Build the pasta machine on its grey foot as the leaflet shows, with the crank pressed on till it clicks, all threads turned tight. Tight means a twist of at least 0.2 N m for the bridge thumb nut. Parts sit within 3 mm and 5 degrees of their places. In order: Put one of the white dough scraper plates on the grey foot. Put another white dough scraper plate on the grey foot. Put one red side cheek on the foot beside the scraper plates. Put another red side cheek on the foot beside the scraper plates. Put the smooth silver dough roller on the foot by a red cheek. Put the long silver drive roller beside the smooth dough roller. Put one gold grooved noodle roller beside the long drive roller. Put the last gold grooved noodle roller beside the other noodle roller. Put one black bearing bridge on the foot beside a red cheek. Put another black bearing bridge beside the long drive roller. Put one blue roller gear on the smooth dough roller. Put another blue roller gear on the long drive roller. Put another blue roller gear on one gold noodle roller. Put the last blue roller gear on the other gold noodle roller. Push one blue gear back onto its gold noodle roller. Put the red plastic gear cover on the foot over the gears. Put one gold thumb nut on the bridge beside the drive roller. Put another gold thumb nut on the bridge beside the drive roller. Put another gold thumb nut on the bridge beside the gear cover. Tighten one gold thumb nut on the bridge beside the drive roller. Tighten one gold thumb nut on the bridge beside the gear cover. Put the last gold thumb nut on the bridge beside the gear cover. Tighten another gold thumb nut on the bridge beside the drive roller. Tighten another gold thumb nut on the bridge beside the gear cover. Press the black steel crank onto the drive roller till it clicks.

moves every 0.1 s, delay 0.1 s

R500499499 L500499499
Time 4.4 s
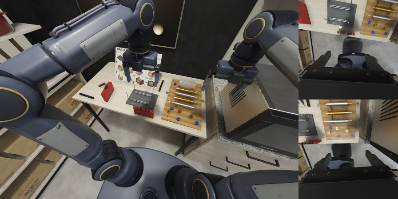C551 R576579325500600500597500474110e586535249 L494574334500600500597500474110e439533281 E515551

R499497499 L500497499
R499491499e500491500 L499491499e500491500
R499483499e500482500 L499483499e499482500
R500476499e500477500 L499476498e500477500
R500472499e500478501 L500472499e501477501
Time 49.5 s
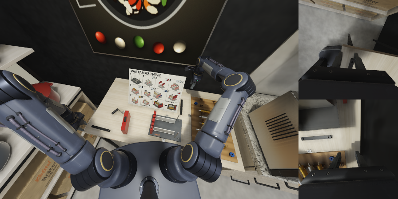C554 R590658398500600500521500598046e593577323 L384677315500600500510500599036e410549291 E497555

R462507511
R455507513
R453505512
R455502510
R458500508
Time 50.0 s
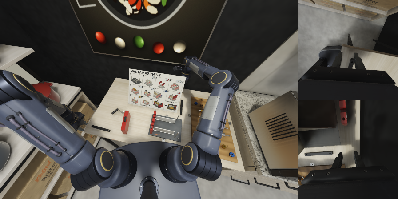C554 R568661405500600500521500598036e581580331 L384678315500600500510500599036e411549291 E497555

R457500508
R457500508
R457500508
R458500508
R458500508
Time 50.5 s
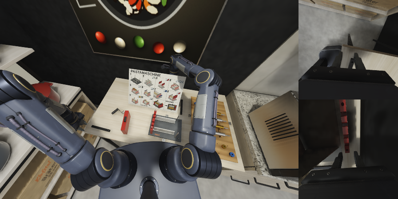C554 R547661409500600500521500598036e570583335 L384678315500600500510500599036e411549291 E497555

R463500506
R470500504
R484499502
hold
hold
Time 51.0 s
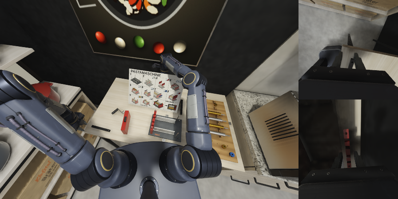C554 R532661412500600500521500598036e558587339 L385678314500600500510500599036e411549291 E497555

hold
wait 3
R502500499
hold
hold
hold
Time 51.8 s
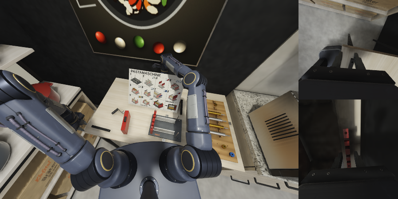C554 R532661412500600500521500598036e558587339 L385678315500600500510500599036e411549291 E497555

R499505498
R499511498
R500514498
R500512498
R500510498
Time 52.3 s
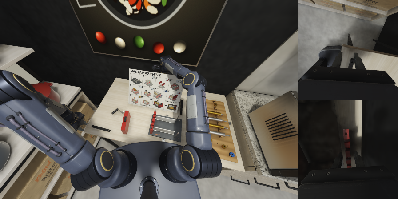C554 R532667412500600500521500598036e558590340 L385678314500600500510500599036e411549291 E497555

R501509499
R501506499
R501502499501500500464
hold
hold
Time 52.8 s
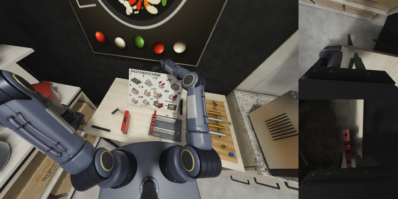C554 R532670412500600500521500598036e558590340 L385678315500600500510500599036e411549291 E497555

hold
hold
hold
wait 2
R501497499
R507489498
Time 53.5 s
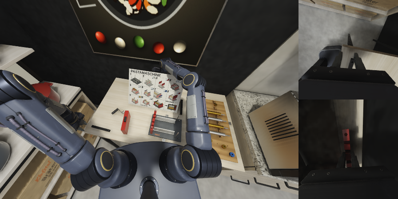C554 R532669412500600500521500598016e558590340 L385678314500600500510500599036e411549291 E497555

R516480496e513490496
R532481493e525488494
R546489489
R553495488
R554496487
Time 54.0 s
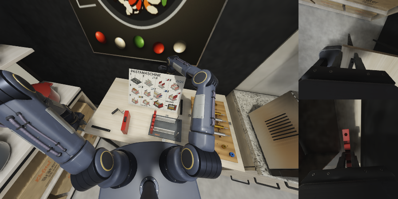C554 R550663408500600501521499598016e572583335 L384678314500600500510500599036e410549291 E497555

R553496487
R553496487
R552497487
R552497487
R551495485
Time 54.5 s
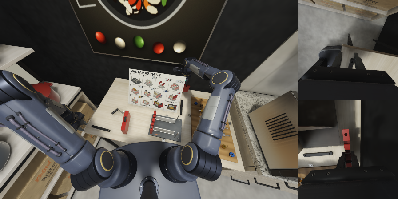C554 R578662402500600501521500598016e587579327 L384678315500600500510500599036e410549291 E497555

R549493482499501500500
R539490476500505500500
R528486471500509500500
R513483467500513500500
R504482466500517500500e508474473
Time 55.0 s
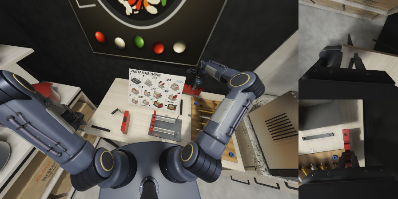C554 R595658391500600500530500595016e596573318 L384678315500600500510500599036e410549291 E497555

R496481463500519500500
R492479460499519500500
R489478459499519500500
R489478460500518500500
R489478459500518500500
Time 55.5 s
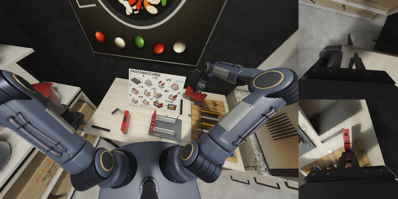C554 R592647369500600501563499577016e596553298 L384677315500600499510501599036e410549291 E497555

R488478460499518500500
R487480461499519500500
R485481461500519500500
R483483462500518500500
R481485464500518500500
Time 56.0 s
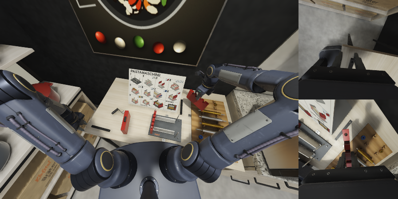C554 R584637348501600500586499551016e588540280 L384677315500600500510500599036e410549291 E497555

R478488467500519501500
R475490469500518501500
R472492469499518500500
R470494470499518500500
R470495472500519500500
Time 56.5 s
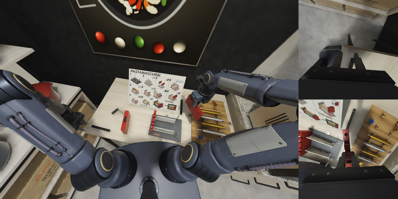C554 R571633332501600500598499519016e582534265 L384677315500600500510500599036e411549291 E497555

R469495471500519501500
R469495470500519501500
R470496471500518500500
R474499475500516500500
R479503481500514500500
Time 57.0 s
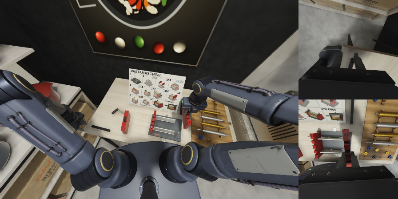C554 R555632317501600500599499486016e578533254 L384678315500600500510500599036e411549291 E497555

R486510487500509501500
R493515493
R498510497
R500503499
hold
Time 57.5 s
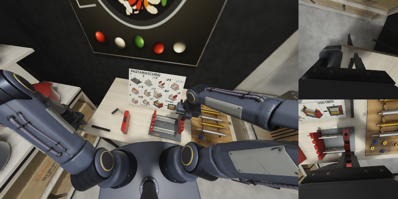C554 R551637314500600500598500478016e579533256 L384678315500600500510500599036e411549291 E497555

hold
R500500499
R500501498
R500503498
R500503498
R500503498499500500500
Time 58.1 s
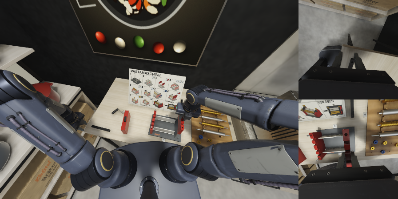C554 R551638314500600500598500478016e579533257 L384678315500600500510500599036e411549291 E497555

R500504499
R501504499
R501504499
R500502499
hold
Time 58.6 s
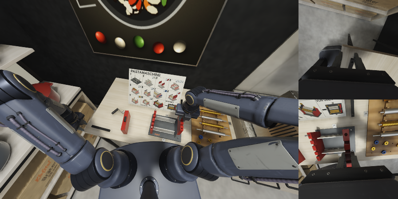C554 R551641314500600500598500478016e580533260 L384678315500600500510500599036e411549291 E497555

hold
R501499498
hold
R501505499
R501516499
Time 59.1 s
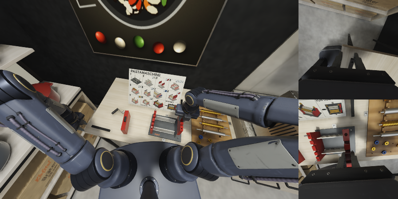C554 R551642314500600500598500478016e580533261 L384678315500600500510500599036e411549291 E497555

R501526499
R501531499500500500500
R501532498
R501530498
R501526498e508512534
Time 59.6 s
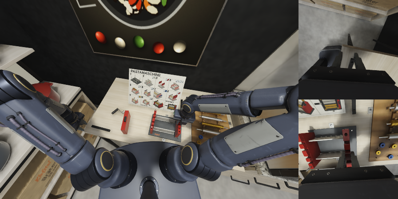C554 R551658313500600500598500478016e584537279 L384678315500600500510500599036e411549291 E497555

R501521499
R501516499
R500511498
R500506498
hold
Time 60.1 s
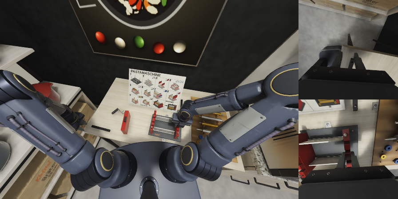C554 R551666313500600500598500478016e585542289 L384678315500600500510500599036e410549291 E497555

hold
hold
R501500499500500500510
R501499499500500500507
hold
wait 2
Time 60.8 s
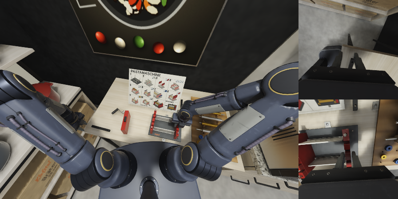C554 R551667313500600500598500478026e585542290 L384678315500600500510500599036e410549291 E497555

R500497499
R500486499
R501474500500499500523
R505467504500495500500
R508467508500491500500
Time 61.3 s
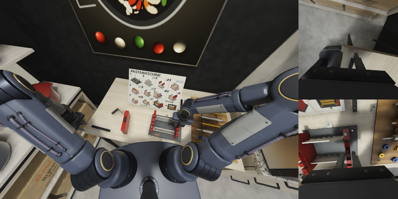C554 R551661313500600500598500478023e585539283 L384678315500600499510500599036e410549291 E497555

R512476514500487500500
R515486518500483500500
R517494520500481500500
R518497520500480500500
R518499519500481500500
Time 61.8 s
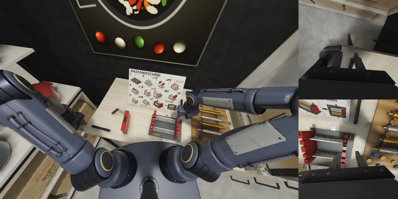C554 R558650323500600500600500508046e585537274 L384678315500600499510500599036e410549291 E497555

R517501518500481500500
R515504518500481500500
R515505517501481500500
R515506517501481500500
R515508517500481500500
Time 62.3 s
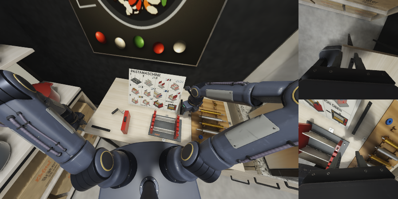C554 R566652333500600500591501542046e589540280 L384678315500600500510500599036e410549291 E497555

R515510518500481500500
R515511518501481500500
R515510518501481499500e514514515
R516510518501481499500
R516511518500481500500
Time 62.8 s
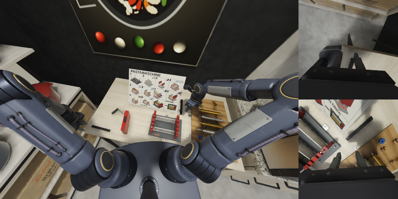C554 R574658343500600500570500571046e596548289 L384678315500600500510500599036e410549291 E497555

R515511518500481500500
R515511518501481500500
R516511518501481500500
R516511518500481500500
R515511518500482500500
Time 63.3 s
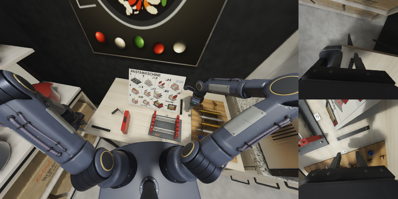C554 R583664353500600500541501591046e602556296 L384678315500600500510500599036e410549291 E497555

R515511518501481500500
R515510517501482500500
R513508514501485500500
R509506511500489500500
R505503505500494499500
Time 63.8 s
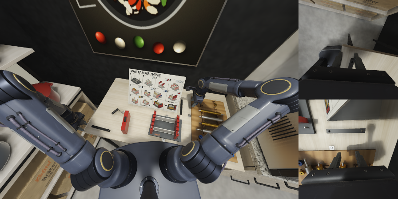C554 R589669361499600500513500599046e606564300 L384678315500600500510500599036e410549291 E497555

hold
hold
hold
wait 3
R499499500
hold
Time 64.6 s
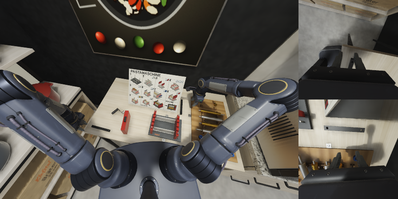C554 R591670363500600500508500600046e607565301 L384678315500600500510500599036e410549291 E497555

hold
R500500499
hold
B497497496
B488489486
B476479472
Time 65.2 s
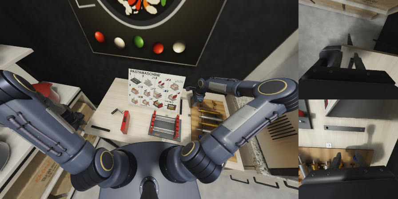C555 R591670362501600499508501600046e608565300 L385678314501600499510501599036e412549290 E497555

B467472462
B465470460
B471474466
B482484478
hold
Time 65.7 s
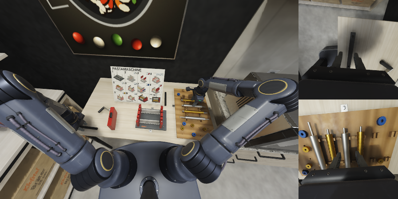C554 R590670364500600500508500600046e605565303 L384677315500600500510500600036e408549293 E497555

hold
hold
hold
hold
hold
